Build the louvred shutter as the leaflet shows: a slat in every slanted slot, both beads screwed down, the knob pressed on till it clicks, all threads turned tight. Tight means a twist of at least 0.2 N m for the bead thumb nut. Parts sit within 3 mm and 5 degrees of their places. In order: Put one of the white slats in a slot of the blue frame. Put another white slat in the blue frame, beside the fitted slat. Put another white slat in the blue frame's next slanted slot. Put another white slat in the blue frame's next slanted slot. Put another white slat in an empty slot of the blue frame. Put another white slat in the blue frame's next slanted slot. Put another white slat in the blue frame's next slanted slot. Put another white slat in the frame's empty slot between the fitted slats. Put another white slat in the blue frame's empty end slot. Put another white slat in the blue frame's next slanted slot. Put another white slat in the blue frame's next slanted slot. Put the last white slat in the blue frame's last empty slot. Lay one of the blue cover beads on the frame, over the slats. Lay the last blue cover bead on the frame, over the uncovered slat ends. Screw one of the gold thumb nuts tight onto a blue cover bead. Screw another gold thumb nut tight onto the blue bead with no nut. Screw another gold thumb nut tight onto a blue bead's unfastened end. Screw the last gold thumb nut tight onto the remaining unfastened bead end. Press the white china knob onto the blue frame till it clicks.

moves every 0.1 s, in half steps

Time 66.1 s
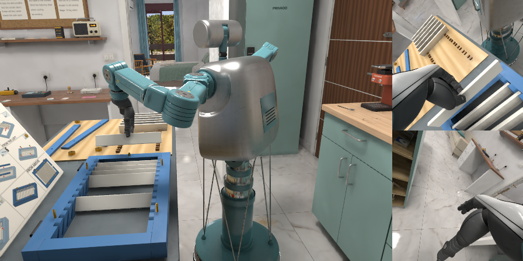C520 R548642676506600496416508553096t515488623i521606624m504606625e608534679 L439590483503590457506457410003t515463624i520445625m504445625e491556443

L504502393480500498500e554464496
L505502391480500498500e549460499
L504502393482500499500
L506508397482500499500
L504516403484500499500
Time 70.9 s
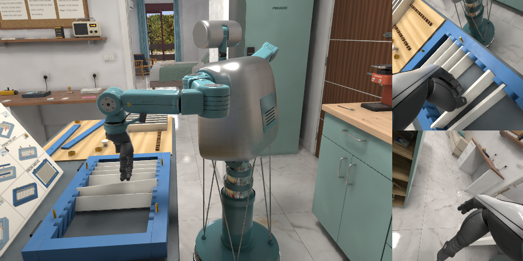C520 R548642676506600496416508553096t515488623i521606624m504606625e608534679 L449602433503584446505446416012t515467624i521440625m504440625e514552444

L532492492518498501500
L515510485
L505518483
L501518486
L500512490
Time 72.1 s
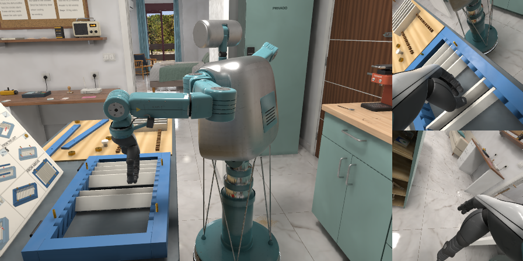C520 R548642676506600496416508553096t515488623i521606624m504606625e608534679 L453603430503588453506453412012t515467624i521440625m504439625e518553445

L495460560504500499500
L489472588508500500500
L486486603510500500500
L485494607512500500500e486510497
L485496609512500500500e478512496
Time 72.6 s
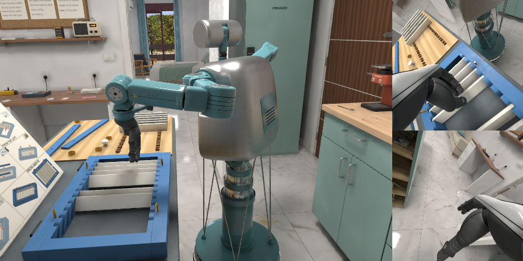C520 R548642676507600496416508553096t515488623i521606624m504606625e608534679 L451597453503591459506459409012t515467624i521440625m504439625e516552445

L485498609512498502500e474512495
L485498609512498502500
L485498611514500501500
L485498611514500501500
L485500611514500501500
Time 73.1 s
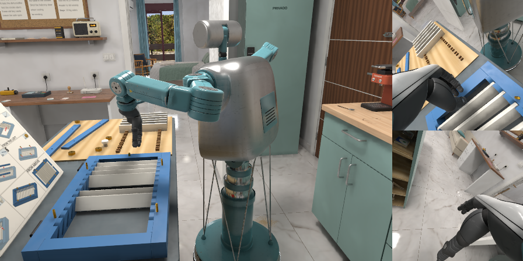C520 R548642676507600496416508553096t515488623i521606624m504606625e608534679 L447596482502595468507468406012t515467624i521440625m504439625e506553443

L485500609512500500500
L485498611512500500500e427502500
L485498611514500503500e419508507
L485498611514500503500
L485498611514498501500
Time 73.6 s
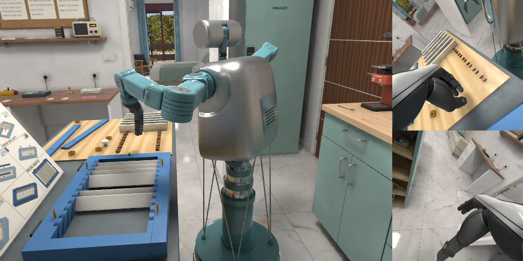C520 R548642676506600496416508553096t515488623i521606624m504606625e608534679 L443596511501597478507478403012t515467624i521440625m504439625e486553444

L483498611512498500500
L483498611512500502500
L485498611514500503500
L485498611514500501500
L485498611514500501500
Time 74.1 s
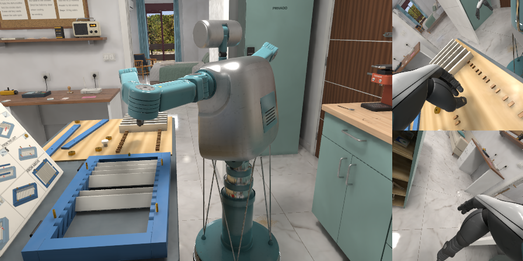C520 R548642676507600496416508553096t515488623i521606624m504606625e608534679 L439595540501599488508488401012t515467624i521440625m504439625e459553455

L485500611512500502500
L485500609512498502500
L485504607512498502500
L485514597512500502500
L488532571510500502500
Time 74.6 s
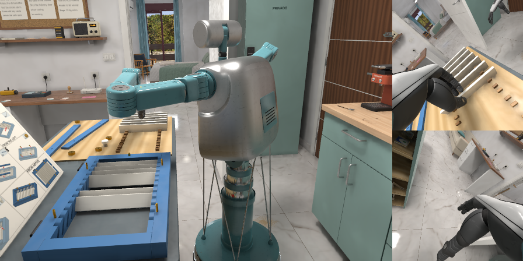C520 R548642676507600496416508553096t515488623i521606624m504606625e608534679 L435596568501600497508497400012t515467624i521440625m504439625e439556474

L492542541e481512527
L497532518504500501500
hold
hold
L500500500
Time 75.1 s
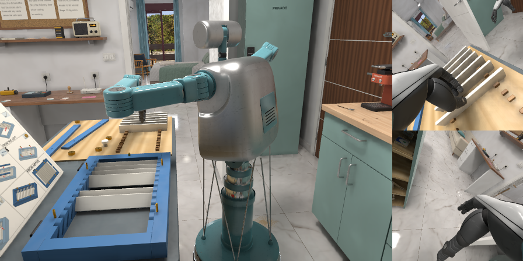C520 R548642676506600496416508553096t515488623i521606624m504606625e608534678 L434602574500600500508500400012t515467624i521440625m504439625e436558478

hold
hold
L500514500
L500528500t500499500i501501500m500502500
L500530500t500497500i501504500m500504500
L500524500
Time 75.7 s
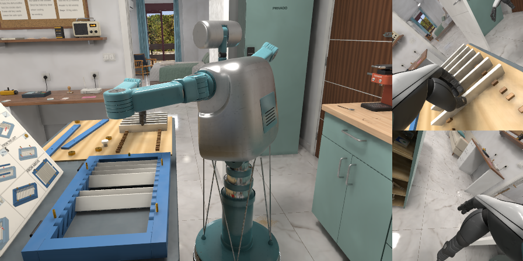C520 R548642676506600496416508553096t515488623i521606624m504606625e608534678 L434607574500600500508500400010t515466624i521441625m504440625e436560478

L500514500t500497500i500504500m500504500
Lt500497500i500504500m500504500
Lt500502500i500501500m500504500
Lt500498500m501500500
Lt501491497i499504498m500501499
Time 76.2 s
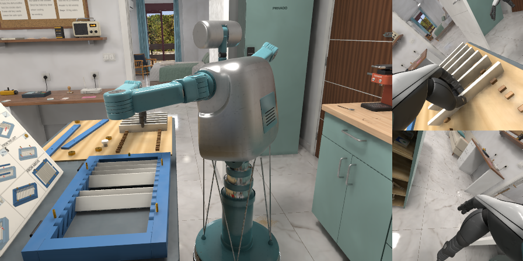C520 R548642676506600496416508553096t515488623i521606624m504606625e608534678 L434609574500600500508500400006t515466624i522444625m504445625e436560478

L500496500t502484495i499508497m500502498
L500476500t502485495i499509497m500504498
L498450498i499510496m500505497
L501426484496500499500t501487495
L503416464494500499500
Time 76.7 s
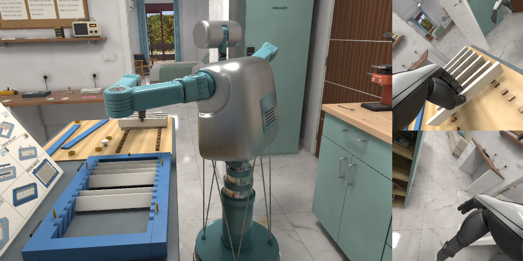C520 R548642676506600496416508553096t515488623i521606624m504606625e608534678 L434599573500600499508499400003t515463624i521445625m504444624e437557477

L502434435490500500500m501505498
L503462411484500499500
L506484397482500499500
L506496393482502499500
L507500391482502497500
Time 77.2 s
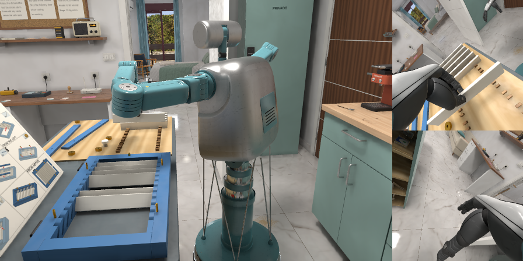C520 R548642676506600496416508553096t515488623i521606624m504606625e608534678 L435589550500599487508487401003t515463624i521445625m504444625e448553463

L505502391480500496500
L505502391480500498500
L504502393480500498500
L507502391480500498500e568504462
L505502391480502498500
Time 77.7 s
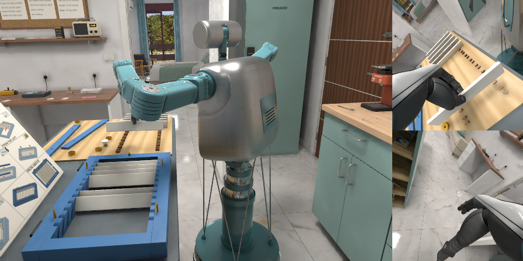C520 R548642676506600496416508553096t515488623i521606624m504606625e608534678 L437589521502596471507471405003t515463624i521445625m504444625e467553450

L505502391482502497500
L504502393482500497500
L504502393480500498500
L505502391480500498500e558506485
L507502391480500498500
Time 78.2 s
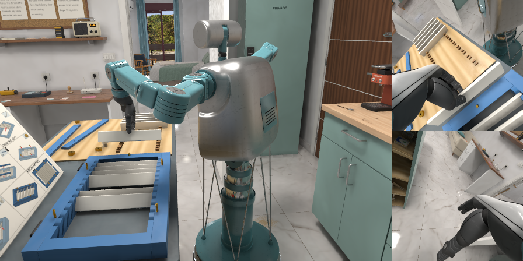C520 R548642676506600496416508553096t515488623i521606624m504606625e608534679 L438589492503590457506457410003t515463624i521445625m504444625e485554444

L507502391480500498500e554488492
L505502391480500498500e556470495
L504502393480500498500e555458498
L504508395482502499500e547466501
L505514399484502499500
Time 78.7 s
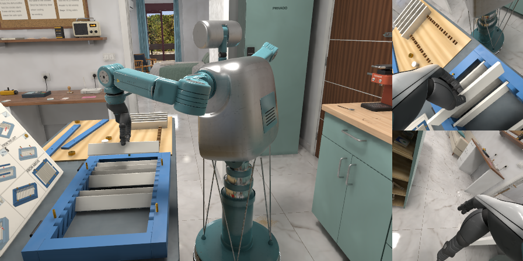C520 R548642676506600496416508553096t515488623i521606624m504606625e608534679 L440590463504582443505443418003t515463624i521445625m504444625e499547443

L505528411488500500500
L506538428492500500500
L504540450
L503534466
L501520482
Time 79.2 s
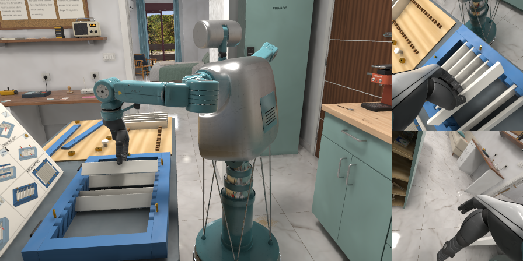C520 R548642676506600496416508553096t515488623i521606624m504606625e608534679 L441599446504579438504438421003t515463624i521445625m504444625e505547443

hold
hold
hold
hold
L499504496500498500500
L498510491500494498500
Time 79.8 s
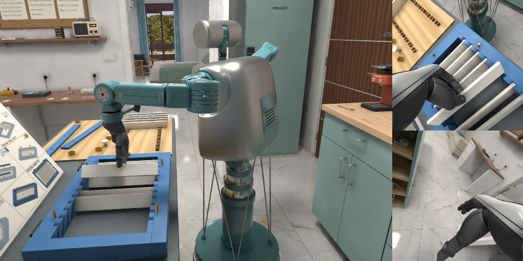C520 R548642676506600496416508553096t515488623i521606624m504606625e608534679 L441600445505578438505438422003t515463624i521445625m504444625e506547443

L498514489
L500514490
L502510492
L501508496
L500506498
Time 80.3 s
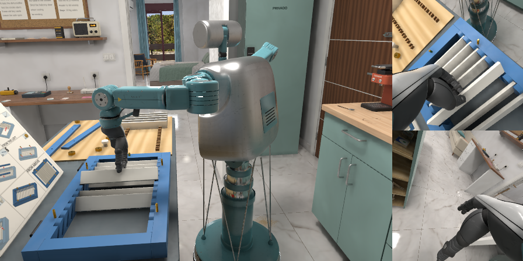C520 R548642676506600496416508553096t515488623i521606624m504606625e608534679 L441603442507579438506438422003t515463624i521445625m504444625e505548443

L501506496
L502508492
L502510490
hold
L500502498
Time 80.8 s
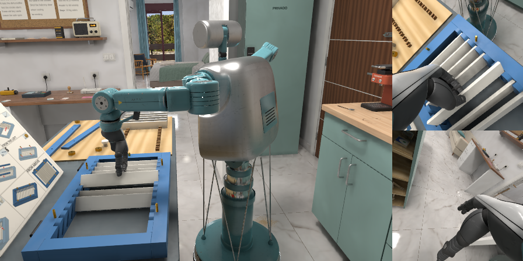C520 R548642676506600496416508553096t515488623i521606624m504606625e608534679 L441605441506579438506438422003t515463624i521445625m504444625e506548443

hold
hold
L499506494t501493498i500504498m500502499
L500512490t499500500i500501500m500501500
L500510492t500501500i500499500m500499500
Lt500502500i500499500m500498500e502510498
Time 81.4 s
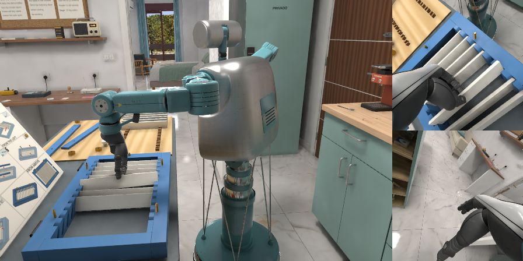C520 R548642676506600496416508553096t515488623i521606624m504606625e608534679 L441607439507579439506438422005t514464624i521444625m504444625e506548443

Lt501502500i500498500m500498500
Lm500498500
hold
Li500498500m500498500
Li500498500
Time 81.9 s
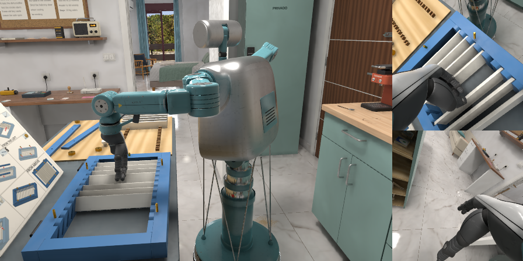C520 R548642676506600496416508553096t515488623i521606624m504606625e608534679 L441607439506579438506438422010t515466624i521442625m504441625e506550443

L500490508i500498500
L497472524t500501500m500499500
L497460548502500500500i500499500
L494458574506500501500
L494468593510500500500
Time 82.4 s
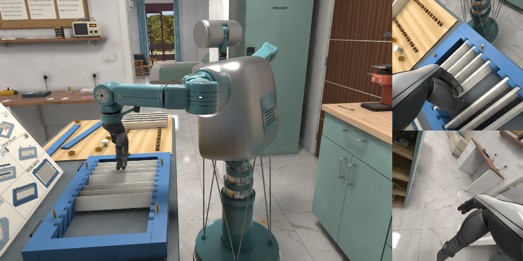C520 R548642676506600496416508553096t515488623i521606624m504606625e608534679 L441600449506580440506440421012t515467624i521440625m504439625e504548443

L494484603514500501500
L496494607516500501500e467512500
L495496609516500501500e464514499
L493496609516500501500e455510501
L493498609516500501500e446510504
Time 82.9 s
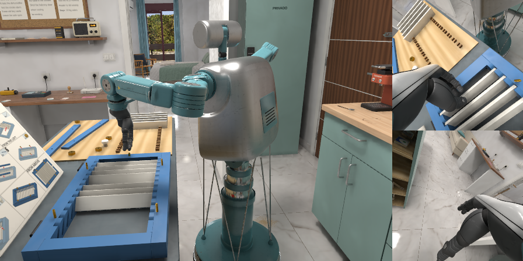C520 R548642676507600496416508553096t515488623i521606624m504606625e608534679 L439597478505587450507450414012t515467624i521439625m504439625e494550443

L493498609516500501500
L496498607518500501500
L496498607518500501500
L493496609516500501500
L493496609516500501500
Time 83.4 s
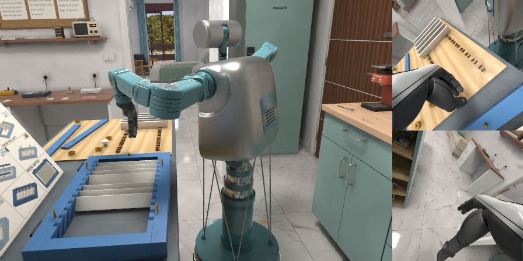C520 R548642676506600496416508553096t515488623i521606624m504606625e608534679 L437596507504593463507463407012t515467624i521439625m504439625e477551446

L494498607516500503500
L496498607518500503500
L496498607518500501500
L494498607516500501500
L494498607516500501500
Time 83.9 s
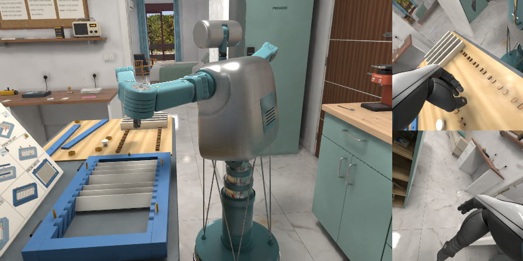C520 R548642676507600496416508553096t515488623i521606624m504606625e608534679 L436596536502597476508476403012t515467624i521439625m504439625e456553457

L493498609518500501500
L493498609518500503500
L494498607516500503500e438504567
L496498607516500501500e443504573
L494500605516498503500
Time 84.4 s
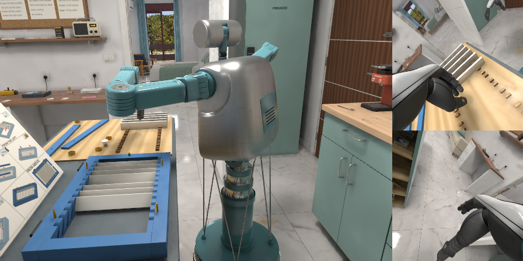C520 R548642676506600496416508553096t515488623i521606624m504606625e608534679 L435595566501600491508490401013t515467624i521439625m504439625e438556475

L493510600516498503500
L495522580514500503500
L496540552
L497540526506500501500
L498522508
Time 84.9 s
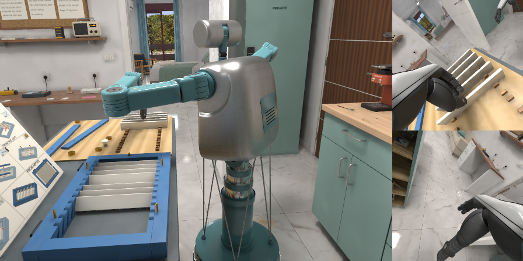C520 R548642676507600496416508553096t515488623i521606624m504606625e608534679 L434602584500600499508499400013t515467624i521439625m504439625e431561488

hold
hold
hold
L498514500
L498526500t500498500i500502500m500502500
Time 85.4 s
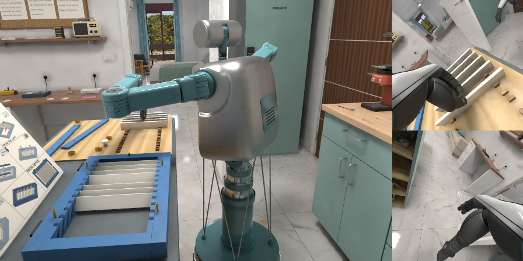C520 R548642676506600496416508553096t515488623i521606624m504606625e608534679 L433604584500600500508500400013t515467624i521439625m504439625e431561488

L498530500t500496500i500504500m500504500
L500524500m500504500
L500514500t500496500i500504500m500505500
Lt500499500i500505500m500505500
Lt500501500i500503500m500499500
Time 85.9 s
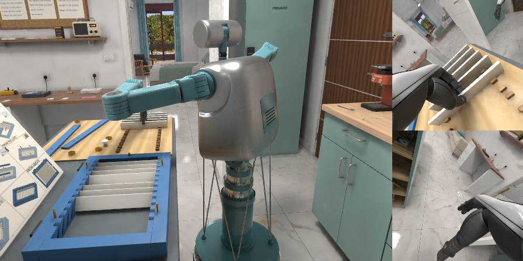C520 R548642676506600496416508553096t515488623i521606624m504606625e608534679 L433608584500600500508500400005t515464624i521444626m504444626e431563488

Lt500494498i500502499m500501499
Lt501487496i500505497m500502498
L500496500t502483494i499508496m500505498
L500476500
L500450498t501486495i499509497
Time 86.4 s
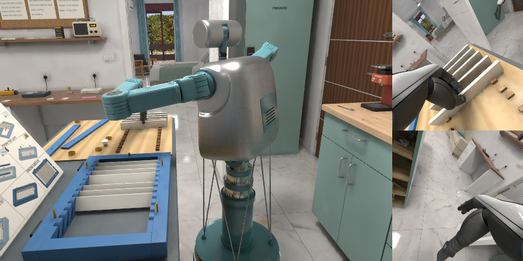C520 R548642676506600496416508553096t515488623i521606624m504606625e608534679 L433607584500600500508500400003t515462624i521444625m504444625e431563488

L501426482496500499500
L501414462492500498500
L505434434488500500500
L505462409486500499500
L504486395484500499500
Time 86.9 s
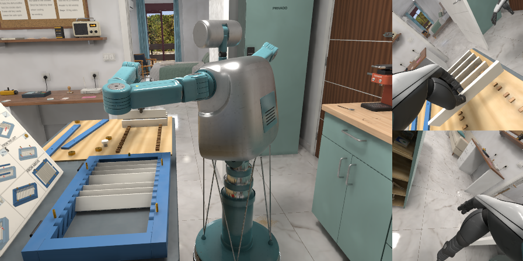C520 R548642676506600496416508553096t515488623i521606624m504606625e608534679 L434590571500600493508493401003t515462624i521444625m504444625e435556480

L505496391482502499500
L507500391480502496500
L507500391480500496500
L505502391480500498500
L505502389482500499500
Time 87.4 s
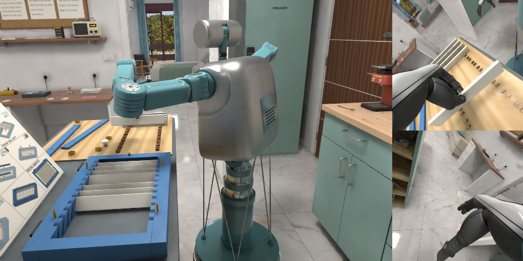C520 R548642676506600496416508553096t515488623i521606624m504606625e608534679 L435589542501597477508477403003t515462624i521444625m504444625e451553461

L505502389482500499500
L505502391480500498500e568500454
L505502391480500496500e566504464
L505502391482500497500e570506467
L505502391480502498500
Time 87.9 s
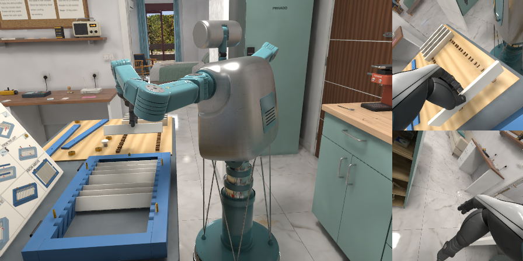C520 R548642676506600496416508553096t515488623i521606624m504606625e608534679 L437590512503593463507463407003t515462624i521444625m504444625e470553449

L507500391480502498500
L505500391480500498500
L505502391482500499500
L505502391482500499500
L505504391480500498500e559482491
